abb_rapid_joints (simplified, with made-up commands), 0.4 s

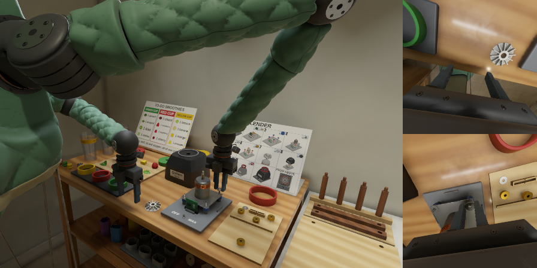R joints -39 114 -6 126 76 -41 67, 481 -521 78, 0 0 -100, -29 -96 0, 21. L joints 69 4 -108 120 -118 84 104, 356 -204 48, 0 -1 -100, -29 -96 1, 74. Torso joints 860. Base. Camera -314 -654 524, 93 25 -28, 27 -96 3
T_ROB_R: MoveAbsJ [-39.5,114.5,-5.8,125.8,75.9,-40.7,67.0], v10, fine, tool0;
T_ROB_R: g_MoveTo 20.7;
T_ROB_L: MoveAbsJ [69.3,4.1,-108.4,120.0,-118.5,83.9,104.2], v10, fine, tool0;
T_ROB_L: g_MoveTo 74.1;
Set_torso [859.6];
Set_base [0.0,0.0,0.0];

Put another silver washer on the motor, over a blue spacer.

T_ROB_R: MoveAbsJ [-41.2,114.1,-4.8,125.2,75.2,-40.5,67.2], v20, fine, tool0;
T_ROB_R: g_MoveTo 16.9;
